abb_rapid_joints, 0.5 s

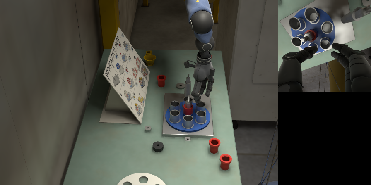R joints 96 31 -116 130 -69 -11 -52, 518 -104 939, -1 0 -100, -53 -85 0, 44, tips 0 -34 176, 15 33 178, -15 32 178. Torso joints 820. Base. Camera 762 1291 2009, 2 -80 -60, -100 0 -3
MoveAbsJ [95.5,31.1,-116.3,130.4,-68.6,-11.0,-51.8], vmax, fine, tool0;
g_MoveTo 43.8;
Set_thumb [0.0,-33.8,176.1];
Set_index [15.2,32.5,177.9];
Set_middle [-15.2,32.4,178.0];
Set_torso [819.9];
Set_base [0.0,0.0,0.0];

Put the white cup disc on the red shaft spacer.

MoveAbsJ [96.5,31.2,-115.5,130.9,-69.3,-9.4,-51.3], vmax, fine, tool0;
g_MoveTo 44.6;
Set_thumb [0.0,-34.5,176.9];
Set_index [15.2,32.7,177.8];
Set_middle [-15.2,33.2,177.9];
